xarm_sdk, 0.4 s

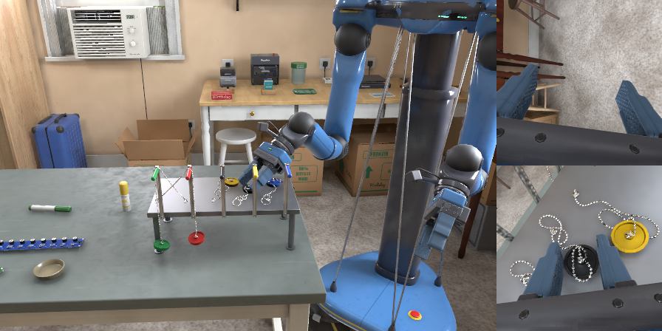R 618 -225 158, 77 -23 -59, -29 -96 0, 41. L 591 240 138, 77 0 -64, -61 -34 -72, 94. Camera 1375 388 636, -71 -58 -40, -63 78 0
right.set_servo_cartesian([618.0, -225.4, 157.9, -179.9, -53.9, -16.9])
right.set_gripper_position(373)
left.set_servo_cartesian([591.2, 239.5, 138.0, -131.8, -15.1, -77.1])
left.set_gripper_position(850)

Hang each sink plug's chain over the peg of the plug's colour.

right.set_servo_cartesian([617.1, -225.2, 162.6, -179.0, -53.9, -17.7])
right.set_gripper_position(326)
left.set_servo_cartesian([591.3, 239.4, 137.9, -131.8, -15.1, -77.1])
